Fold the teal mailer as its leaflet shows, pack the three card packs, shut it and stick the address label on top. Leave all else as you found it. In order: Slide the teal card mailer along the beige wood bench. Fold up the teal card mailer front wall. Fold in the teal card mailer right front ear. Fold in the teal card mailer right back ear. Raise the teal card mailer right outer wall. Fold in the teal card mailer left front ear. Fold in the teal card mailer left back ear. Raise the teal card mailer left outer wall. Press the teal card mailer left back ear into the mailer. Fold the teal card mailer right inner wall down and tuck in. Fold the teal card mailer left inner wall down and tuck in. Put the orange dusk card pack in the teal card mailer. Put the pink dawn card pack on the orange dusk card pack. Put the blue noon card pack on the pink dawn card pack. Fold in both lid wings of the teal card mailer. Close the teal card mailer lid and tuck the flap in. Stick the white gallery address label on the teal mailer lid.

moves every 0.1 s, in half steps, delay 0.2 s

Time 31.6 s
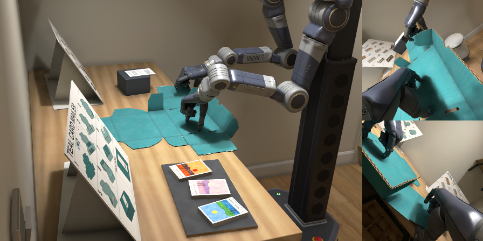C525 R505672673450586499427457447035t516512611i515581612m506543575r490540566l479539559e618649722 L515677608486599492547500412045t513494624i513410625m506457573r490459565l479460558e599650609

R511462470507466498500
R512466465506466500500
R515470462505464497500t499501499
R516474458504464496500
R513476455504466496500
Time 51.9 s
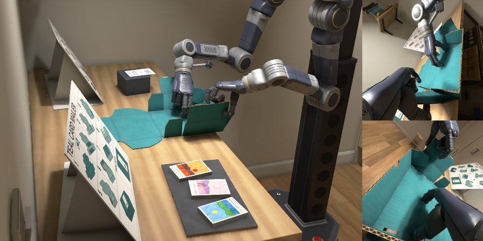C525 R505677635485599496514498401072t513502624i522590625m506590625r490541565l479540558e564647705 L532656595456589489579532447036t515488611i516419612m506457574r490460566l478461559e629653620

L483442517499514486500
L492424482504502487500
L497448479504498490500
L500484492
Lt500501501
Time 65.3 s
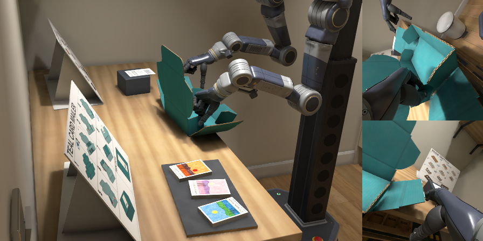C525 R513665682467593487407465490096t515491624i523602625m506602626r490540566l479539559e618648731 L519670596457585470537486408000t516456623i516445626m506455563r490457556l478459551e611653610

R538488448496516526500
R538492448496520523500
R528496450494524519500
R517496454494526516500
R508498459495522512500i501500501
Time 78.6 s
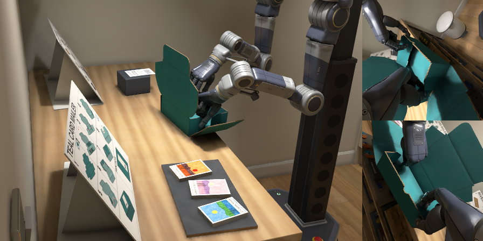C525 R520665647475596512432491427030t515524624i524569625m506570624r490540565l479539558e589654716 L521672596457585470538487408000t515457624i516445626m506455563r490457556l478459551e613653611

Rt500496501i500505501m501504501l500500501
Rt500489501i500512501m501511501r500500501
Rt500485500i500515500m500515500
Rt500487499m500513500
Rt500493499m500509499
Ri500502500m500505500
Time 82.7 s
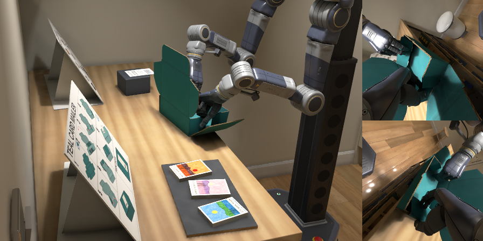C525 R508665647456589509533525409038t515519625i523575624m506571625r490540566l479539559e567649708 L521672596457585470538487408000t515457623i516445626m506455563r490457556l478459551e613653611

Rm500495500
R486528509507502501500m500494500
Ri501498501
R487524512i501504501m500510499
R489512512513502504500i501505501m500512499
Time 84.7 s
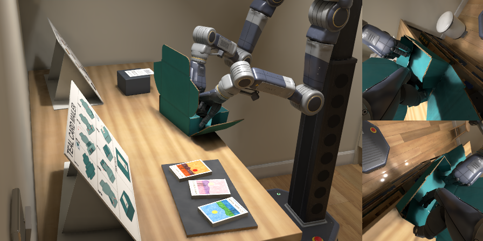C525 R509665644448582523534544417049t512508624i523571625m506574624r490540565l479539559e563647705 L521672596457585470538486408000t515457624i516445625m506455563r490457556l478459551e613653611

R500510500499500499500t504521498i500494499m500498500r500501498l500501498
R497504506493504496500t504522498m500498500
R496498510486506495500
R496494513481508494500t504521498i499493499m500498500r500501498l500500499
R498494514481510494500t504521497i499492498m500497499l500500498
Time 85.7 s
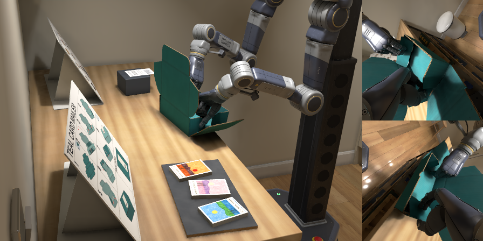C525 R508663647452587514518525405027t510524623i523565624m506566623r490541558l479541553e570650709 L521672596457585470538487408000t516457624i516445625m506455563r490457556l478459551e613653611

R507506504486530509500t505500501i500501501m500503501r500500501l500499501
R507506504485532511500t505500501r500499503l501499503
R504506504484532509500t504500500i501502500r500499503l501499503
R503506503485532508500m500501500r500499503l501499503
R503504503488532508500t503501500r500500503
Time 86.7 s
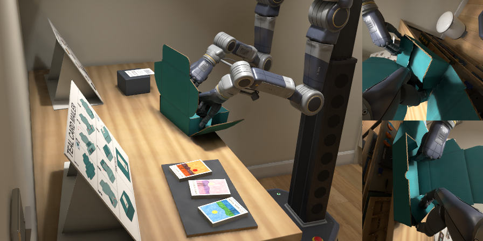C525 R510663649449584519460497409036t510519624i524568625m507572625r490541563l479539557e589654716 L521672596457585470538487408000t516457624i516445625m506455563r490457556l478459551e613653611

R500502508483530504500r500500501
R499502510483528501500i500507500m499501500
R501502511482528500500
R499502513479526497500
R498504511480522495500
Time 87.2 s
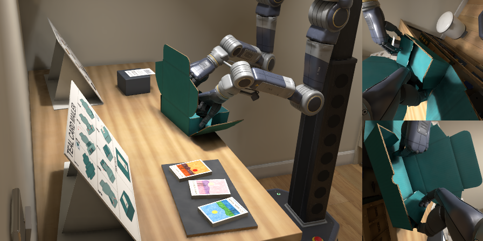C525 R510662651451585518438481424040t509519624i523571625m507577625r490540565l478539558e592654719 L521672596457585470538487408000t515457623i516445625m506455563r490457556l478459551e613653611

R498506509490514496500
R500506506498508496500t506503500i500499500m499495500r500500499
Rt506504500i500498500m499494500r500500498l501500498
R499508504t506504500r500500497
Rt498490500i500501500m500500501r500500501l501500500
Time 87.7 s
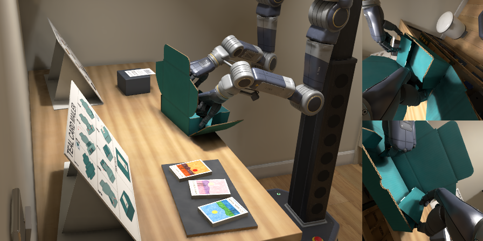C525 R510661652454588513430473433042t509520624i524575625m507579625r490540564l478539558e595654720 L521672596457585470537487408000t515457623i516445625m506455563r490457556l478459551e613653611

Rt496482501m500501500
Rt496480500
Rt496482499i500499500m500499500
Rt497483496
Rt497484495
hold
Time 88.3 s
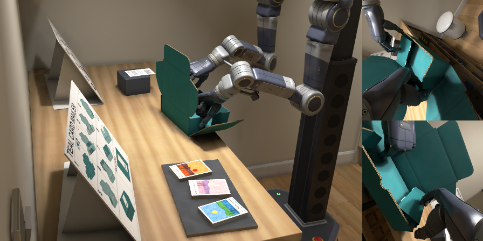C525 R510661652454588514430473434063t505499624i524576625m507580625r490540565l479539558e594654720 L521672596457585470538487408000t515457623i516445625m506455563r490457556l478459551e613653611

hold
Rt500499500
hold
hold
hold
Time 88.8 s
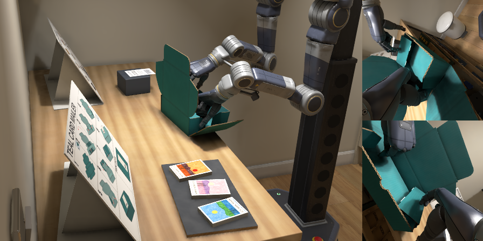C525 R510661652454588514429473434079t502483619i524575625m507580625r490540565l479539558e594654720 L521672596457585470538487408000t515457623i516445625m506455563r490457556l478459551e613653611

R499508501500504497500
R499508499500516497500
R500510494498530496500
R500510492497538497500
R500512492496538499500i500501500
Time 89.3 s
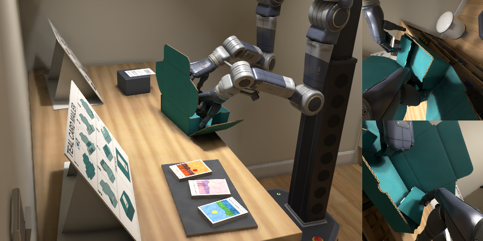C525 R511661651456588516424473440078t502484620i524575625m507580624r490540565l479539558e593654719 L521672596457585470538487408000t515457623i516445625m506455563r490457556l478459551e613653611

R500514492493536502500m500498500
R500514494493532502500i500502500
R499512499496520502500
Rt498500499m500497500
Rt498501499
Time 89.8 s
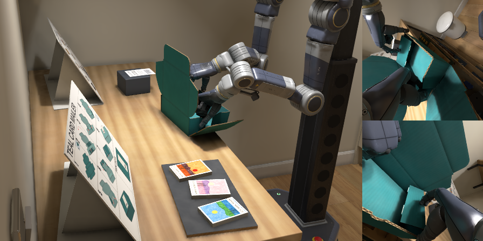C525 R511662649459588524411467468079t502484620i523575625m507580624r490540565l479539558e585653713 L521672596457585470538487408000t515457623i516445625m506455563r490457556l478459551e613653611

Rt498503500
Rt504508504
Rt507513505
Rt510515505
Rt508510502m500496500
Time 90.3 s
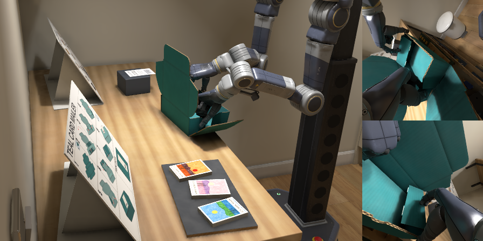C525 R511662649459588524411467469076t501487621i523575625m507580624r490540565l479539558e584653712 L521672596457585470538487408000t515457623i516445625m506455563r490457556l478459551e613653611

Rt503502500
R497510503t500499500i501501501m500497501
Rt498500500i501502501
Rt499503500i501503500m500499501
Rt501505501
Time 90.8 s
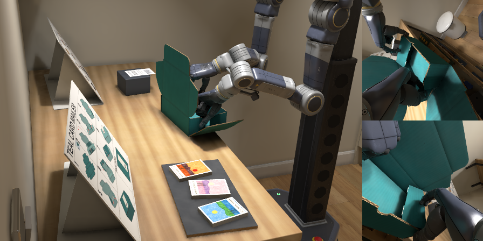C525 R511662649459588524411467469068t507495623i524576625m507580624r490540565l479539558e584653712 L521672596457585470538487408000t515457623i516445625m506455563r490457556l478459551e613653611

Rt503507501
hold
Rt502505501
Rt501503500
R497512503t501502500
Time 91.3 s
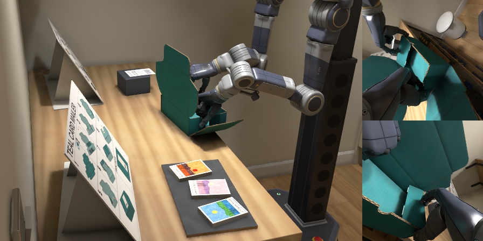C525 R511662649459588524411467469066t507498623i524578625m507580624r490540565l479539558e584653712 L521672596457585470538487408000t515457623i516445625m506455563r490457556l478459551e613653611

R497516503498502496500
R499522501497502495500
R499526501495500493500
R499530501497500492500
R499534501497502492500
R499538501497502492500
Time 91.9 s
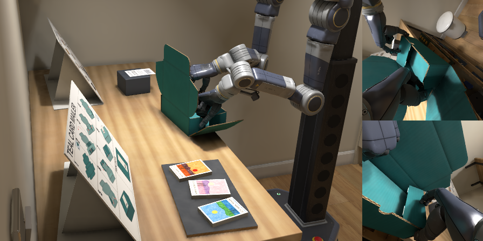C525 R511663648458588522411465470066t506499623i524578625m506582623r490540565l479539558e585653713 L521672596457585470538487408000t515457623i516445626m506455563r490457556l478459551e613653611

R497538503
hold
hold
R496532504488500484500 L501520501
R496530507473500479500 L500518500
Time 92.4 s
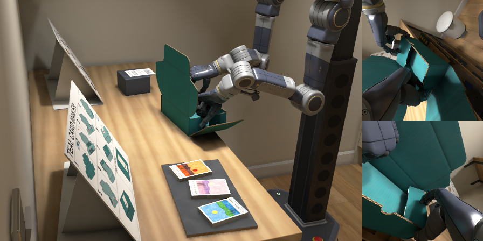C525 R511663648457588519411463471067t506499623i525579625m505583622r490540565l479539558e586653714 L521672596457585470538487408000t515457624i516445626m506455563r490457556l478459551e613653611

R495528512469500478500 L499516501
R495528512469500478500 L497514500
R495526509469500478500 L497512500
R495526509469500478500 L496510499
R496528507469500478500
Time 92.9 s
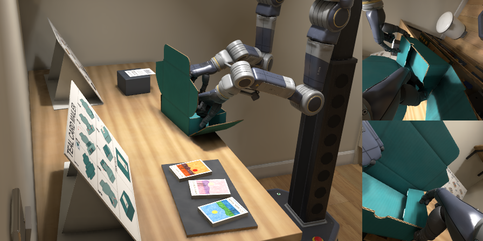C525 R511662648464593498409464478067t507499623i525579625m507584622r490540565l479539558e591654718 L521672596457585470537486408000t515457624i516445626m506455563r490457556l478459551e613653611

R497530503472500480500
R501532496483500483500
R504536490492500485500
R505538486
R508542483
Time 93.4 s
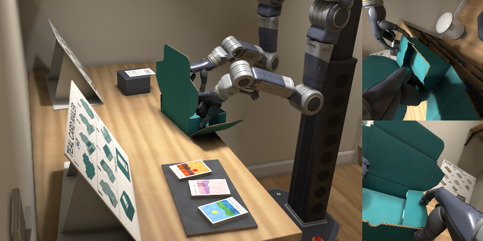C525 R511661649472592474407467486068t506498623i525579625m508583622r490540565l479539558e597654721 L521672596458586470537486408000t516457624i516445625m506455563r490457556l478459551e612653611

R507544480
R507544480
hold
hold
hold
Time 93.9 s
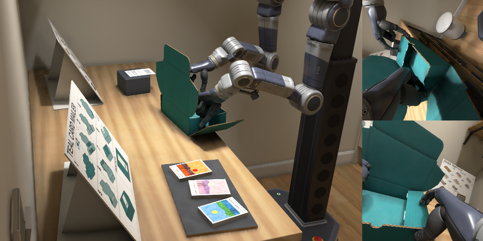C525 R512662648471592473406467488068t505499623i525579625m506585621r490540565l479539558e597653721 L521672596458586470537486408000t516457624i516445625m506455563r490457556l478459551e612653611

hold
hold
hold
R502542489
hold
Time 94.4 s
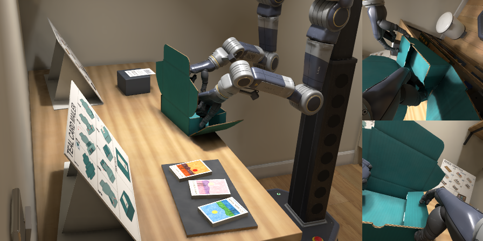C525 R512662647471592473406467488068t505499623i525579625m507584621r490540565l479539558e596654721 L521672596458586470537486408000t516457624i516445625m506455563r490457556l478459551e612653611

hold
hold
R502540491
R505544491
R508548491
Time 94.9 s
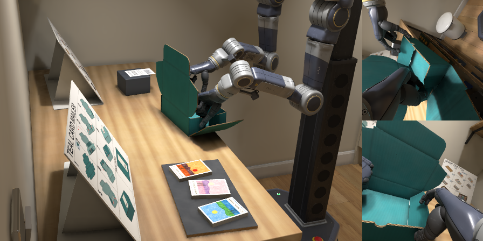C525 R512662646472592473406468487068t505498623i525579625m507584622r490540565l479539558e596654721 L521671596458586470537486408000t516457624i516445625m506455563r490457556l478459551e612653611

R508552491
R507552490
R506552487
Lt502471485
R505552488
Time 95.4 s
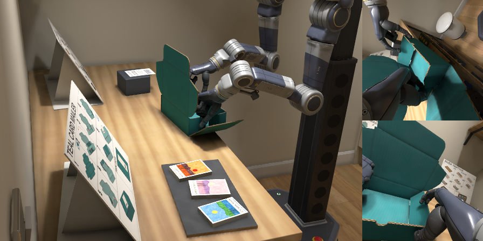C525 R513663646470591472407466488068t506499623i525579625m507586621r490540565l479539558e597653722 L521671596458585470537486408000t516457624i516445625m506455563r490457556l478459551e612653611

hold
hold
R505554491500496482500
R507558495498496482500
R507562495495498482500
R507562495496498480500t502502500
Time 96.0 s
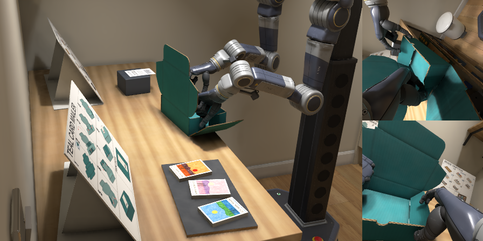C525 R513663646470591472407465488069t506499623i525579625m507587621r490540565l479539558e598653722 L521671596458585470537486408000t516457624i516445625m506455563r490457556l478459551e612653611

R505562494t503504500
Rt504506501
Rt504507501
hold
Ri496493500
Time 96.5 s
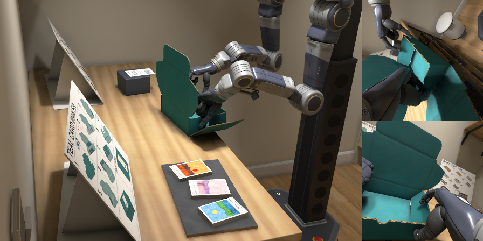C525 R514664647469589467407464490068t509501623i525579625m509590620r490540565l479539558e601653724 L521671596458585470537486408000t516457624i516445626m506455563r490457556l478459551e612653611

Ri498494501
Ri499494501
Rt503506500i500494501
Ri500494501
Ri499494500
Ri499493500
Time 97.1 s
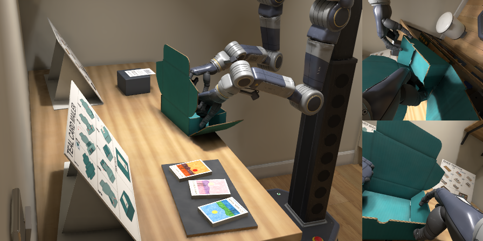C525 R514664647469589467407464490063t509502623i522571626m509591620r490540565l479539558e601653724 L521671596458585470537486408000t516457624i516445626m506455563r490457556l478459551e612653611

hold
hold
hold
L494504497500500500500
hold
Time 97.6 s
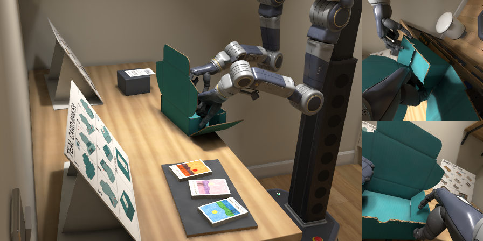C525 R514664647469589467407464489058t509503623i521562627m509591620r490540565l479539558e601653724 L521671596458585470537486408000t516457624i516445626m506455563r490457556l478459551e612653611

Lt501471485i507532482
hold
Lt500475488i505528486
Lt500489496i502512496
Lt500501500i500499500
Lt500502500i500498500
Lt500503500i500497500
Lt500503500i499497500
Lt500512500i499490499m500501504r500501504l500501502
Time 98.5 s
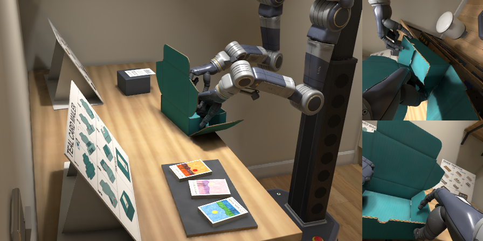C525 R514664647469589467407464489058t509503623i521562627m509591620r490540565l479539558e601653724 L521671596457585470537486408000t516460624i516443626m506455563r490457556l478459551e612653611

Lt500512500l500502505
L494504495501500499500m500501508r500502507
Lm500500505
Lm500499504r500499503l501500502
Lm500500502r500500502
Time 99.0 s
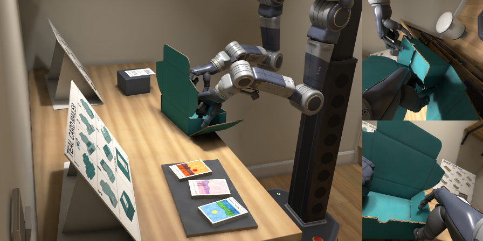C525 R514664647469589467407464489058t509503623i521562627m509591620r490540565l479539558e601653724 L521671596458585470537486408012t516472624i515433625m507456568r490459560l478461555e612653611

L494502497m500500502r500500502l500500502
R500558492502496477500 L503474505500500497500m500500502l500500502
L516438515m500500502r500501501
R501556496500498479500i500495499 L514434520505490494500r500501501
R504556498499500477500 L504450522513480488500
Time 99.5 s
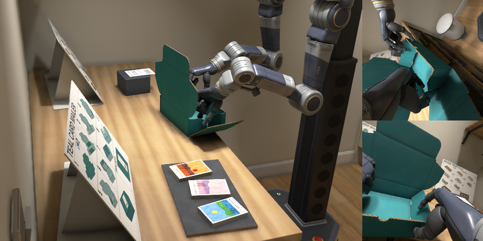C525 R513664646470589466407464489057t511505623i521562627m510593621r490540565l479539558e601653724 L522667597458586470537486408014t516473624i515432625m507456573r490459565l478461559e612653610

R503556497500498476500 L493472520518474486500
R501556496500498476500 L487488518518472486500
L485496516518472486500
R503556497502498477500 L487496515519472485500
R503556497500498476500 L487496515519472485500
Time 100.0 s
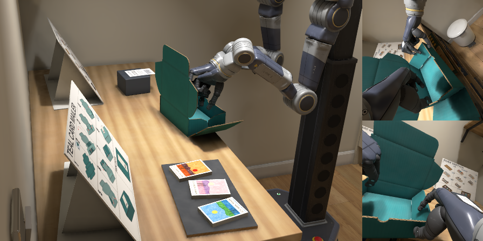C525 R514664646471588462407465490054t511506623i521557626m511594621r490540565l479539558e602653724 L524656603473593474555493417014t516473624i515432625m507457574r490460566l478461559e606652609

L487498515518472486500
R501554496501498474500 L487498515518472486500
R501554496501498474500 L487496515518470486500
R504554496502498477500 L485496514518470486500
R504554496502498477500 L487498515518472486500
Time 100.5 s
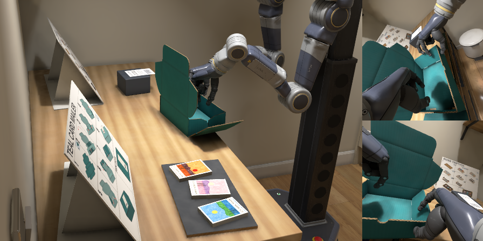C525 R514664646473587459406467491054t511506623i521557626m511594621r490540565l479539558e603653724 L523654609492599486575497434014t516473624i515432625m507457574r490460566l478461559e601650608

R503554497500498476500 L487500515519472488500
L485502516521472489500
R504554496502498477500 L484508518522474493500
R504554496500498476500 L481514521524474494500
L480518522524474497500
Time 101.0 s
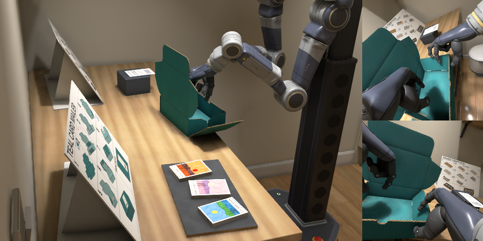C525 R514664647475586455406468492054t511506623i521557626m512594621r490540565l479539558e604652725 L520653614505600505590498456014t516473624i515432625m507457574r490460566l478461559e598649609

R504554496502498477500 L479518524524474500500
R504554496502498477500 L480518522525472499500
R504554496502498477500 L481518524525474499500
R504552496503498476500 L481520524525474499500
R504552496503498476500 L481522524525474499500
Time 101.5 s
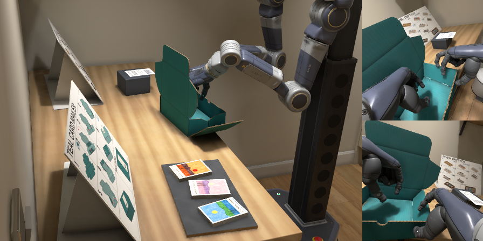C525 R514663647476584452405469493054t511507623i521557626m512594621r490540565l479539558e605652725 L516657623502596529598503481014t516473624i515432625m507457574r490460566l478461559e602651612

L481530524524474500500
R505554494503498479500 L482540527524474503500
L482548529523478504500
L483550528520480505500
L488536516514486502500
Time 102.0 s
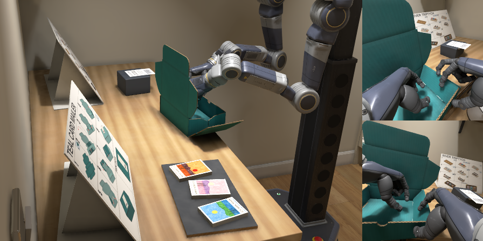C525 R514663647478583449405471494054t511507623i521557626m513594621r490540565l479539558e605652725 L512665631492586550600506507014t516473624i515432625m507457574r490460566l478461559e611653615

hold
L497504497500500500500
hold
L494504497
L494504497
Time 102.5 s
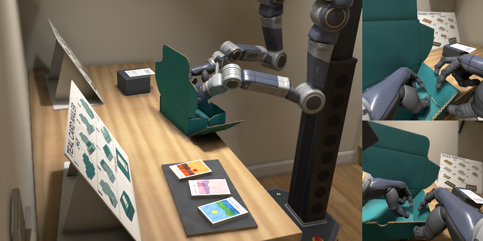C525 R514663647478583449405471494053t511507623i521557626m513594621r490540565l479539558e605652725 L510670635486582556599507515014t516473624i515432625m507457574r490460566l478461559e616654616

hold
hold
L496504496
L491506495
hold
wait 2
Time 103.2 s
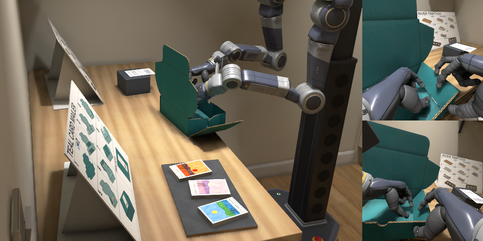C525 R514663647478583449405471494053t511507623i521557626m513594621r490540565l479539558e605652725 L510670635486582556599507514014t516473624i515432625m507457574r490460566l478461559e616654616

L493508502
L488514508500498500500
L486516509
L488516511
R504552493 L488516513
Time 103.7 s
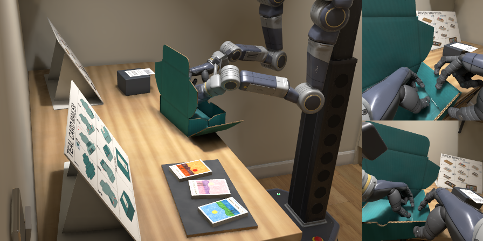C525 R514663647478583449405471494053t511507623i521557626m513594621r490540565l479539558e605652725 L508672636486582556599507515014t516473624i515432625m507457574r490460566l478461559e616653616

R504548493 L488514513
R503542494 L489512512i500500501
R501518499m499497501 L491508513
R503514500m499498500 L494506516
R501510499 L495504514t499501500
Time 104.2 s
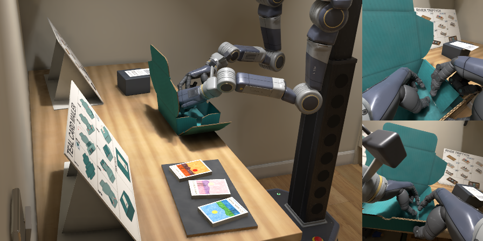C525 R514667646483586452403477493047t512507623i521557626m508581625r491541561l479539558e604653724 L506675639486582556599506515014t516473624i515433625m507457574r490460566l478461559e615654616

L495502512
Rm499499500 L495500509
L495500509
L498500509i499500499
hold
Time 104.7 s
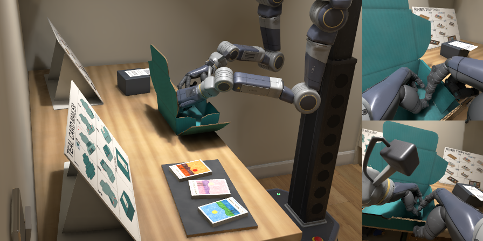C525 R514667646485586452403479492046t512507623i521557626m508580625r490540561l479539558e603653724 L504676643486582556599506515014t515474624i515433626m507456574r490460566l478461559e613653616

hold
Rm500501500
R500500500500500500500
hold
hold
R503502500m500498500 Li500499501
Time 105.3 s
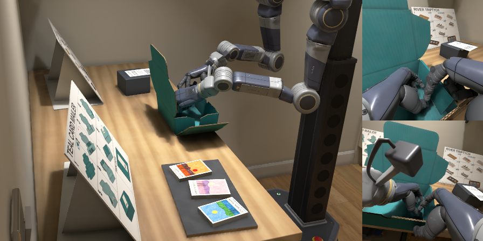C525 R514667646485587453403479492046t512508623i521557626m508580625r490540563l479539558e603653723 L504676643486582556599507515015t515474624i515433625m507456574r490460566l478461559e613653616

hold
R504504498m500499500 L501498501
R507508498496500499500 L503494503
R508512497496498499500 L503492503
hold
R501498501500500500500
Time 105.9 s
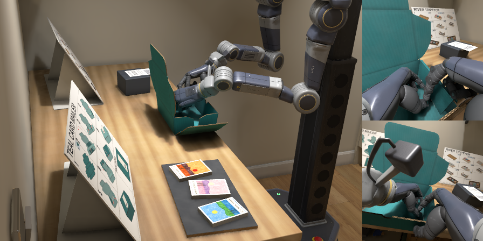C525 R514666646485586452403479492045t512508623i521557626m508579625r490541563l479539558e603653724 L504675643486582556599506516015t515474624i515432626m507456574r490460566l478461559e613653616

L500500500i501501500
hold
hold
hold
R504508498 L504500501i500501499
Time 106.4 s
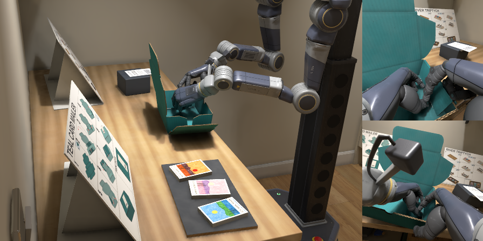C525 R514666646485586452403479492045t512508623i521557626m508579625r490540564l479539558e603653724 L504675643486582556599506515015t515474624i515432626m507456574r490460566l478461559e613653616

R503514497499500499500
R505514497 L503498503
hold
Li499500500
hold
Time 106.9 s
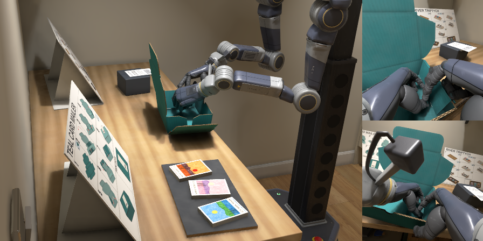C525 R514666646485586451403478492045t512508623i521557626m508579625r490541563l479539558e603653724 L504675644486582556599507515014t515474624i515433625m507456574r490460566l478461559e613653616

hold
Lt501499501
Li500500501
L506498503
hold
L503498503
hold
Lt501500499
